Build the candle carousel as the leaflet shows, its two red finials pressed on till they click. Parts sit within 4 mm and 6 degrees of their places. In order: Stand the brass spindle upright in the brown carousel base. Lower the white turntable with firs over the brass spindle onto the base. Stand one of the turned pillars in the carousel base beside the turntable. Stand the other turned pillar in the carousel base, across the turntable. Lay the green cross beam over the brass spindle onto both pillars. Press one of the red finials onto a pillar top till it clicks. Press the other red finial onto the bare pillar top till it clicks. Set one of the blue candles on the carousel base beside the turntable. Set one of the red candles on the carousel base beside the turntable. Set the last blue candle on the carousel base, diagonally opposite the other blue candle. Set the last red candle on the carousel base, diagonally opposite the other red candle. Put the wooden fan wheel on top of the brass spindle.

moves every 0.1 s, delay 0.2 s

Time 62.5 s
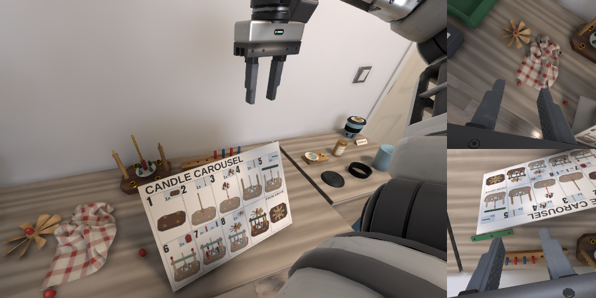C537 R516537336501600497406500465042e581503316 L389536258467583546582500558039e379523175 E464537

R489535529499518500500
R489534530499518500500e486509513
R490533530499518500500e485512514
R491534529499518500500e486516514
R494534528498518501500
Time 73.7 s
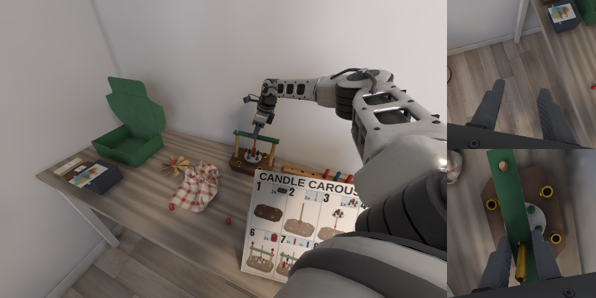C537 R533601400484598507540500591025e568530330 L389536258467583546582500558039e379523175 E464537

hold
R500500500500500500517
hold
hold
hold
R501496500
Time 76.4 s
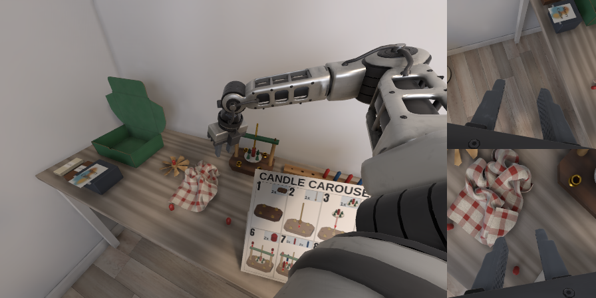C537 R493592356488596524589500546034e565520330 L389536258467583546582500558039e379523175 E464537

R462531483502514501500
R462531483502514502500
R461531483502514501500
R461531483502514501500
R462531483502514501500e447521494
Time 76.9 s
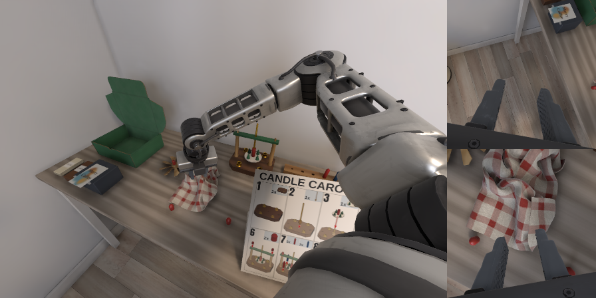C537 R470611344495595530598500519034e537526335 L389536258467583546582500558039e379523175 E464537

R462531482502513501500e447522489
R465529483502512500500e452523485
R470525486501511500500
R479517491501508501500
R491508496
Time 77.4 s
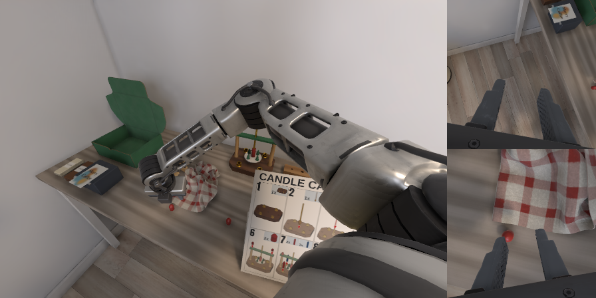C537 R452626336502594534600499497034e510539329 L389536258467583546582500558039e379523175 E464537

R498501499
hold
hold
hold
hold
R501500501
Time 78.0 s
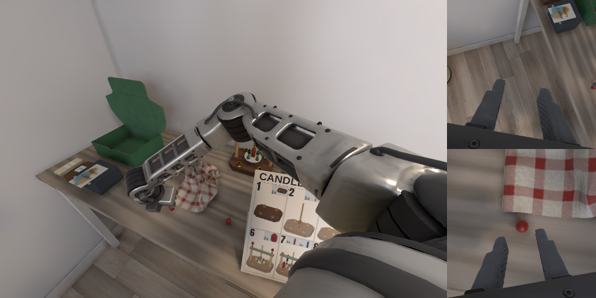C537 R448629335502594534600500492034e507541328 L389536258467583546582500558039e379523175 E464537

hold
hold
hold
R500511504
R500521508
R501525509
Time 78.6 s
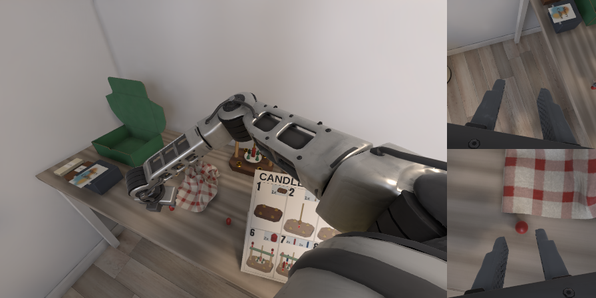C537 R448632336502594534600500492034e507542328 L389536258467583546582500558039e379523175 E464537

R501522509
R501513505
R500504501
hold
hold
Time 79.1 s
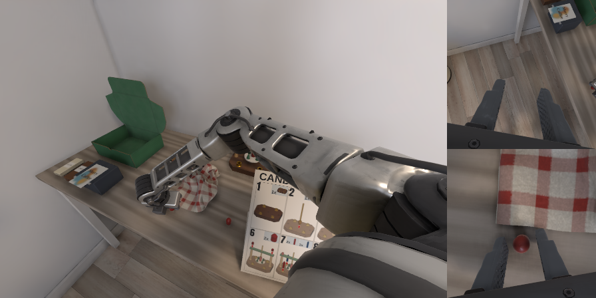C537 R448640339502594534600500492034e507548327 L389536258467583546582500558039e379523175 E464537

R500500500500500499466
hold
R499500500500500500500
hold
R500500500
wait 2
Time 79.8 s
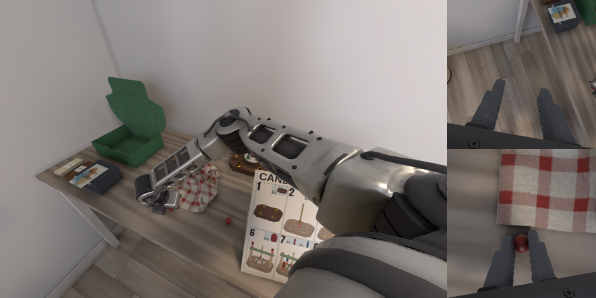C537 R448640339503594534600500492017e506548326 L389536258467583546582500558039e379523175 E464537

R500492500
R501483502
R508476509500499500500
R517472518500498500500
R524470526500496500500e531474515
R528470530500496500500e534474513
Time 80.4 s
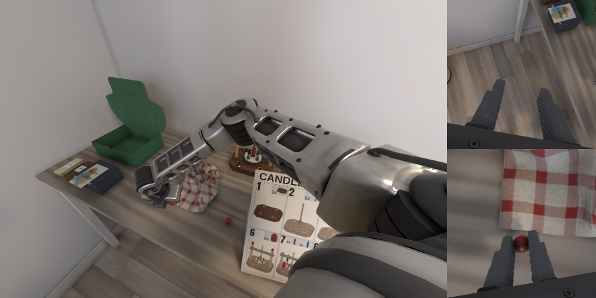C537 R453628344502594534600500495017e512541330 L389536258468583546582500558039e379523175 E464537

R529470531500496499500
R529470531500496499500
R530473532500495500500
R530473533500495500500
R530474533500495500500
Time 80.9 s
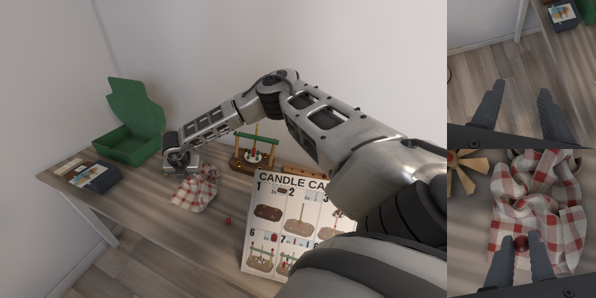C537 R468614359499594535600500502017e532529335 L389536258468583546582500558039e379523175 E464537

R531475533500496500500
R532478535500496500500
R533480536500495499500e526493497
R533482536500495499500e524494496
R533484536500495500500e523499496
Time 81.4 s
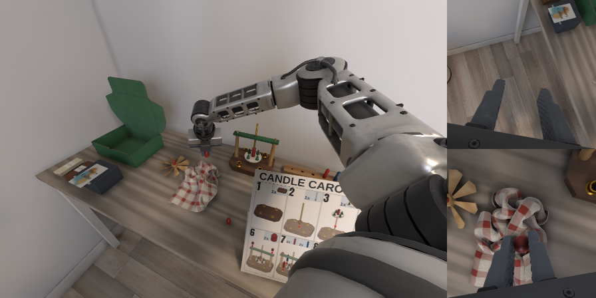C537 R485601378496594534599500511017e550524334 L389536258468583546582500558039e379523175 E464537

R534487537500495500500e520501496
R534489537501494500500
R534490537501494500500
R534491537500495500500
R530492533500496499500
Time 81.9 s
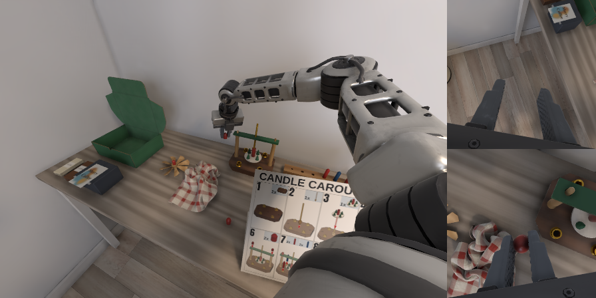C537 R504593398493594534598500521017e560525332 L389536258468583546582500558039e379523175 E464537

R524494526501496499500
R513496514
R505498504500499500500
hold
hold
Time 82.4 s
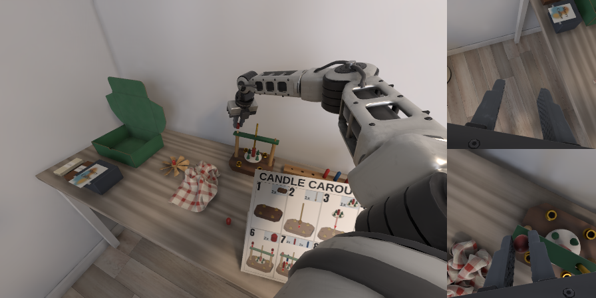C537 R515591409491594533596500527017e561527333 L389536258467583546582500558039e379523175 E464537

hold
hold
R499501500
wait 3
R500502500
R500505500
R501507500
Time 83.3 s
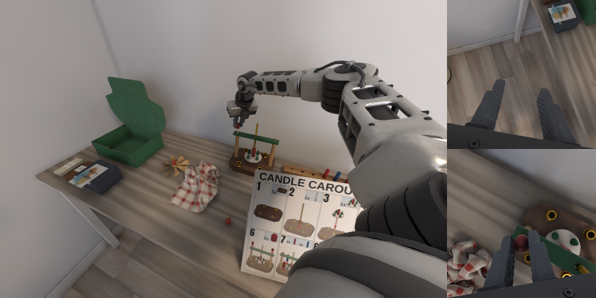C537 R514591409491594533596500527017e561527333 L389536258467583546582500558039e379523175 E464537

R501507500
R500507500
R500506500
R500506500
R500505500
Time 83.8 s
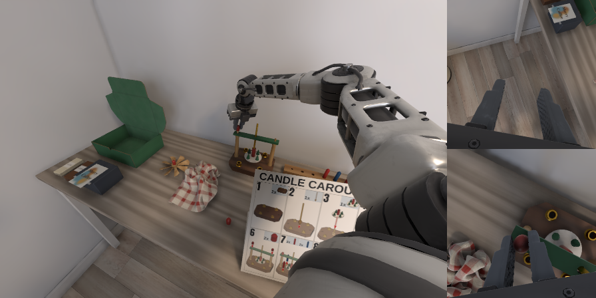C537 R515595409491594533596500527017e560529333 L389536258467583546582500558039e379523175 E464537

R500503500
hold
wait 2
R500501500
R500503500
R500504500
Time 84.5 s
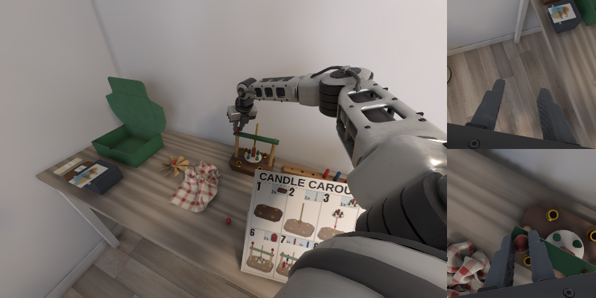C537 R515596409491594533596500527017e560529333 L389536258467583546582500558039e379523175 E464537

R500504500
R500506500
R500507500
R501508500
R501510500
R501511499
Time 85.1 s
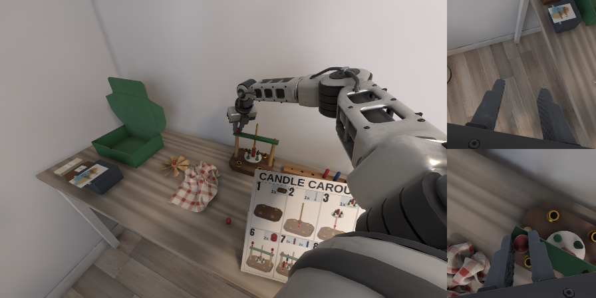C537 R514597409491594534596500527017e560530333 L389536258467583546582500558039e379523175 E464537

R501512499
R501512499
R501513499
R501514499
R501514499
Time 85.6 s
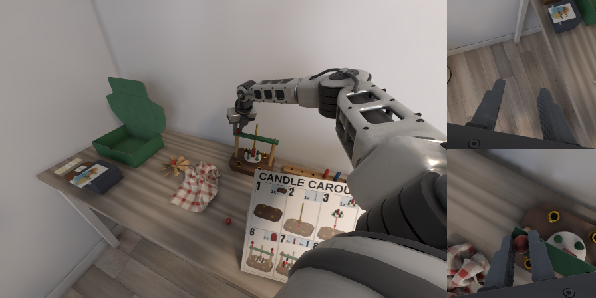C537 R514598410491593535596500527018e560530334 L389536258467583546582500558039e379523176 E464537

R501514499
R501516499
R500502502500500500500
R501502500499500500500
hold
hold
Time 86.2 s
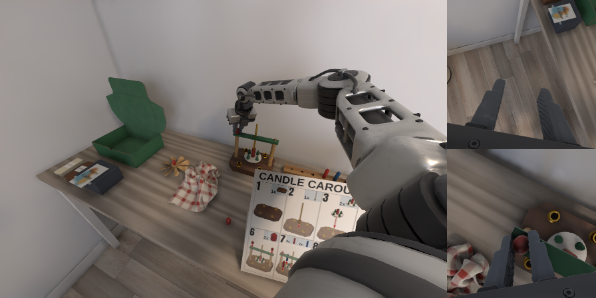C537 R514598409491593534596500527017e560530333 L389536258468583546582500558039e379523175 E464537

hold
hold
R501501499498500499500
R501500499498500499517
hold
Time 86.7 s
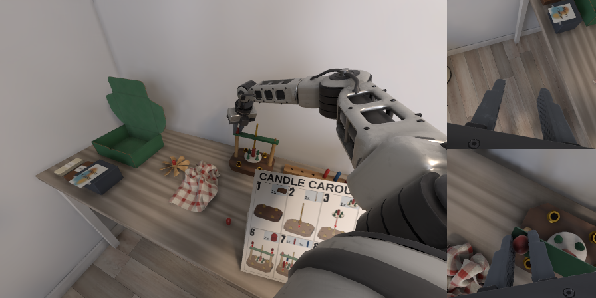C537 R515598409491594534596500527017e560530333 L389536258467583546582500558039e379523175 E464537

hold
hold
R500499500
R500493498
R501487495
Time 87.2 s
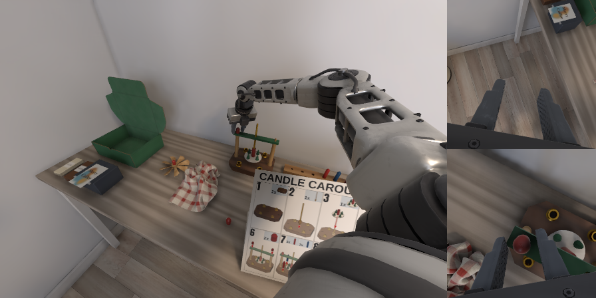C537 R515598409491594533596500527034e560530333 L389536258467583546582500558039e379523175 E464537

R502484494
R502483494
R502480494
R502478494
R502486496
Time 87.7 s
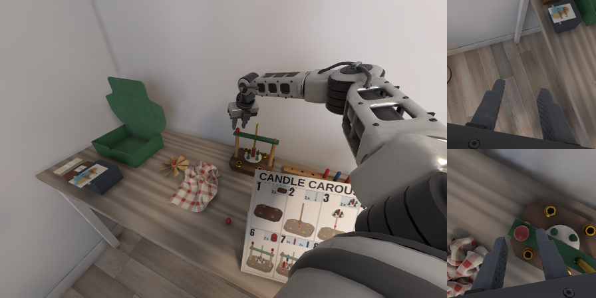C537 R515589406491594533596500527034e564527331 L389536258468583546582500558039e379523175 E464537

R500495499
hold
hold
hold
B494500504
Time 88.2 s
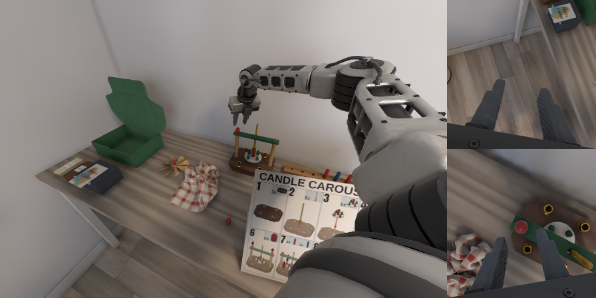C537 R516585405491594533596500527034e565525331 L389536258468583546582500558039e379523175 E464537

B484500511
B472500518
B461499525
R500499499 B451498531
R499500499 B444498536
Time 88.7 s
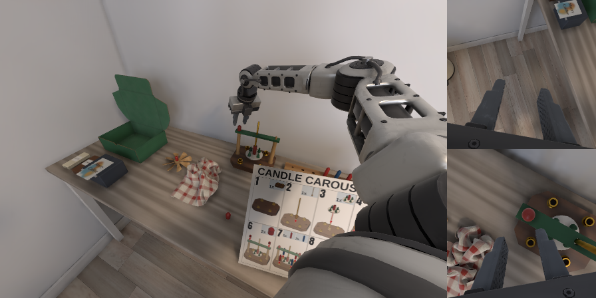C537 R516586405491594533596500527034e566525331 L389536258468583546582500558039e379523175 E464537

L501500498 B439498539
L500500498 B436498541
B435498542
B436497542
B438497540
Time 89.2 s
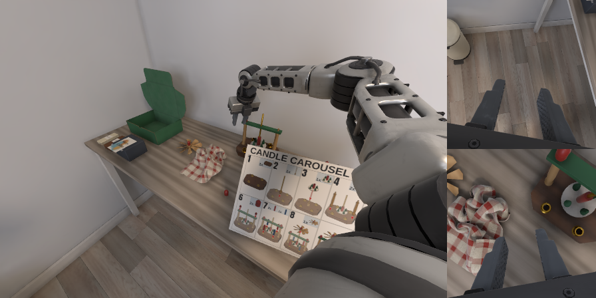C537 R515586405491594533596500527034e565525331 L389536258468583546582500558039e379524175 E464537

B443498537
B451499532
B460499527
R500501502 B470499520
B480499513
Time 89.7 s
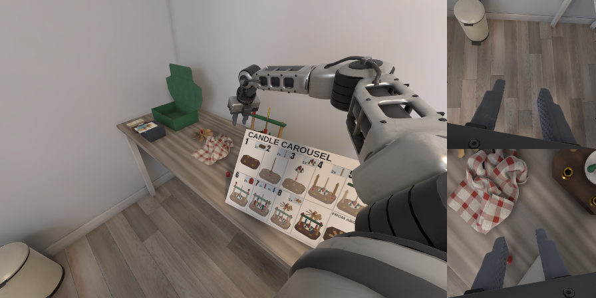C537 R515585405491594533596499527034e565525332 L389536258467583546582500558039e378524177 E464537

R501501501 L500501503
hold
L499501502
hold
hold
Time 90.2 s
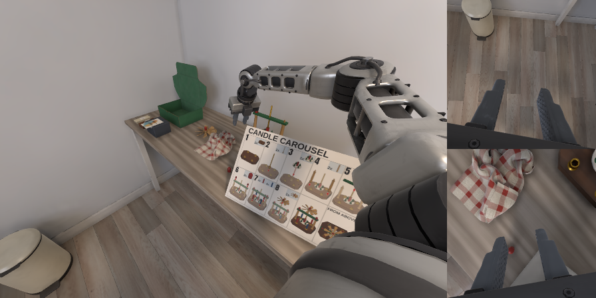C537 R516586405491594533596500527034e566525330 L389536258468583546582500558039e379523175 E464537

hold
hold
R497500497501506500500
R495500493502513500500
R493499492502516500500
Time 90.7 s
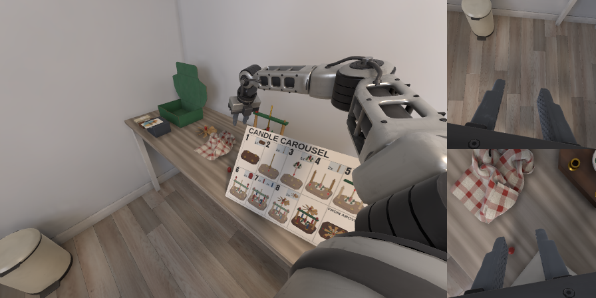C537 R515586404493594534598499520034e565525331 L389536258467583546582500558039e379523175 E464537

R492500491502518501500
R492500490503519500500
R493500490503519500500
R493499490503519500500
R493500490503519500500
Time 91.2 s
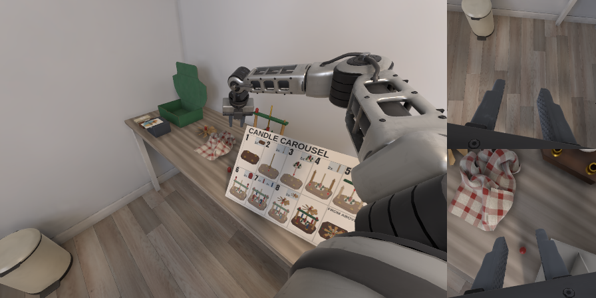C537 R511585399504592539599500490034e563523331 L389536258467583546582500558039e379523175 E464537

R492500490502519499500
R492500489502519499500
R493501489502519499500
R493503489502519499500e481496503
R493507489502519499500
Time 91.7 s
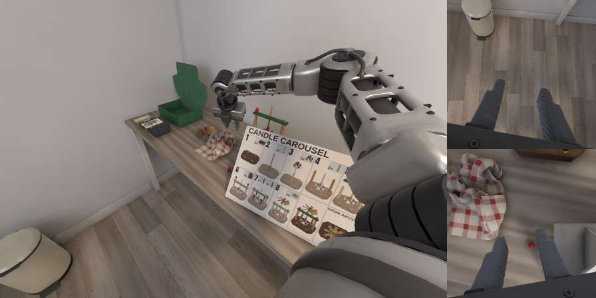C537 R507585394520590539590500455034e555522333 L389536258467583546582500558039e379523175 E464537

R493513489503519498500
R493525489502519498500
R492535489502518498500
R494545490501515499500
R496551493501512499500
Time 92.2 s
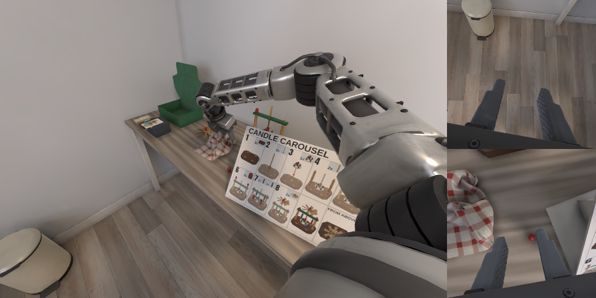C537 R503596388536587533568500427034e543525335 L389536258467583546582500558039e379523175 E464537

R497554496501508499500
R497554497501504500500
R499548498
R500538499500501500500
R500521500500500500500
